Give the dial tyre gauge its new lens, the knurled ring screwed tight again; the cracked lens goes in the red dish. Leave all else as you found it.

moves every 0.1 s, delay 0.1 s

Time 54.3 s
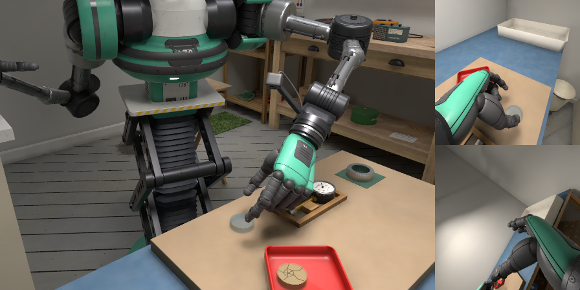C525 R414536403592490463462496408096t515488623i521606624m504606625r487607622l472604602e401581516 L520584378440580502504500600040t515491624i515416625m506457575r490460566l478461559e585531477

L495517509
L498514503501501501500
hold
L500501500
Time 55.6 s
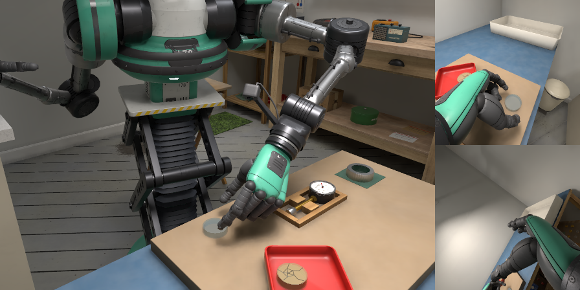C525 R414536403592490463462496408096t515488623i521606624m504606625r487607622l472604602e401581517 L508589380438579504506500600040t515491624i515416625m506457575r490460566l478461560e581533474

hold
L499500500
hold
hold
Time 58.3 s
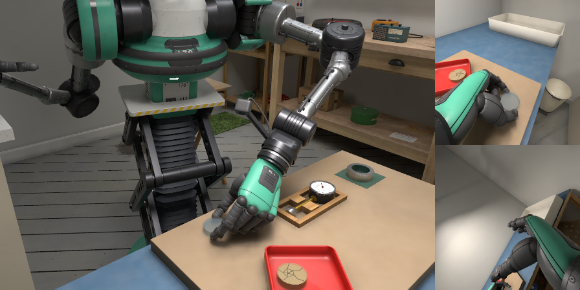C525 R414536403592490463462496408096t515488623i521606624m504606625r487607622l472604602e401581517 L506594378438578502504500600024t515480624i515427625m506456569r490460560l479460555e579535471

L518472513501484500500t500493499i500507499m500500497r500499497l500499498e519473518
L527476519501479500500i501507499m500500497r500499498e525487530
L536485523500474500500t500492499i501509499m500499498r500499499l500499499
L542493526500469500500t501490498i502510498m500499498r500499499l500499499
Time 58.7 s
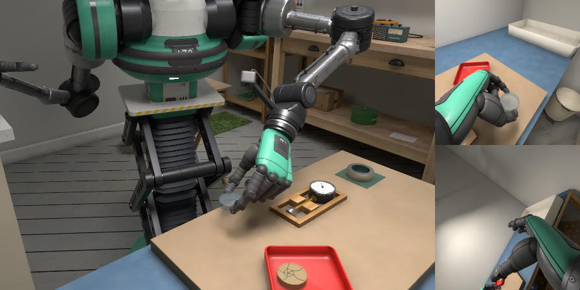C525 R414536403592490463462496408096t515488623i521606624m504606625r487607622l472604602e401581516 L512584382439579491485500599024t515480624i515426625m506456565r490459558l478459553e586526478

L547497528500466500500t501488498i502512498
L549498529500465500500t501487497i502513497r499499499e516511538
L548500529500465500500t501485497i501514497r499499499l500500499e512506532
L546502529501466500500e508504525
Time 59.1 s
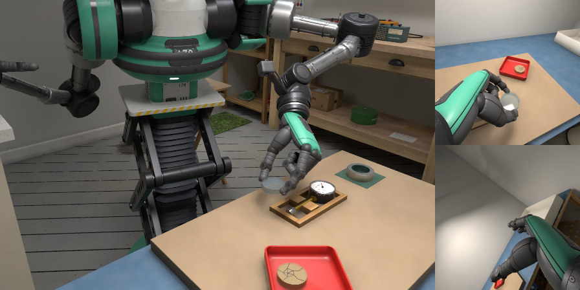C525 R414536403592490463462496408096t515488623i521606624m504606625r487607622l472604602e401581516 L534582394452578461437500578024t515480624i516427625m506455563r490458557l478458552e596531495

L542504526501468500500r500499499e505504518
L538505523501472500500e503504513
L532505519501476500500e502503509
L527506516502479500500
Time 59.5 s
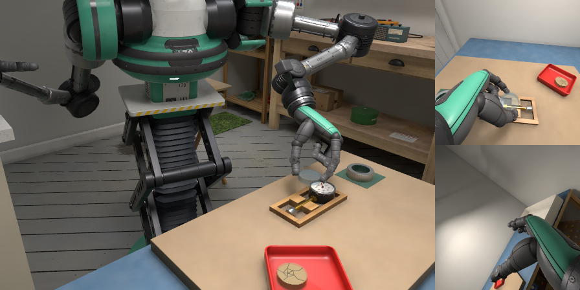C525 R414536403592490463462496408096t515488623i521606624m504606625r487607622l472604602e401581516 L552583403472578444411500545024t515480624i515427625m506455563r490457556l478458551e598532504

L517510511501483500500
L509514506501488499500
L503511502501493499500t501488498i502512498
Lt501492499i501507499
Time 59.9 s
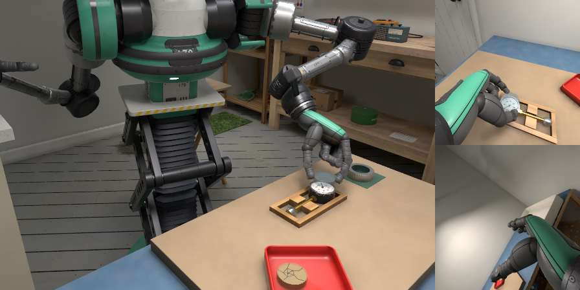C525 R414536403592490463462496408096t515488623i521606624m504606625r487607622l472604602e401581517 L559587406485578440403500525024t515480624i515427625m506455563r490457556l478458551e598535504

Lt500494499i500506499r500500501l501500501
Lm500500501
Lr500500501
Lr500500501
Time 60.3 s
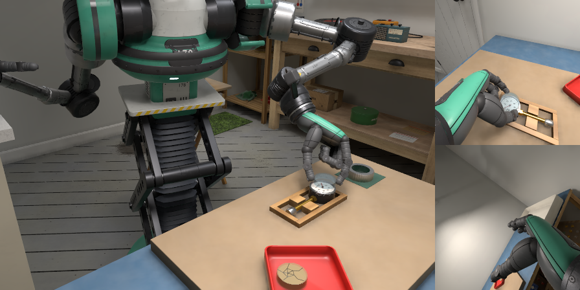C525 R414536403592490463462496408096t515488623i521606624m504606625r487607622l472604602e401581517 L559587406486579440403500524025t516481624i515426625m506455563r490457557l478458551e598535503

hold
L499500500
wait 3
L500502500
L499505500
L499506500
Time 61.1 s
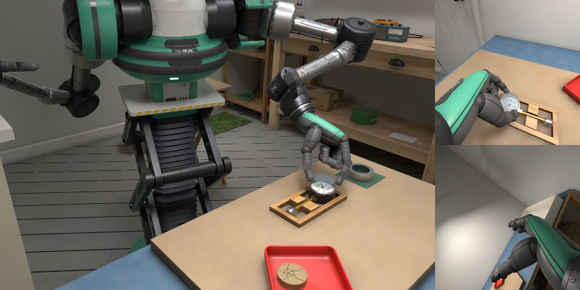C525 R414536403592490463462496408096t515488623i521606624m504606625r487607622l472604602e401581517 L559587406486579440403500524025t515481624i515426625m506455564r490457557l478458552e598536503

L500505500
L500503500
L500503500
hold
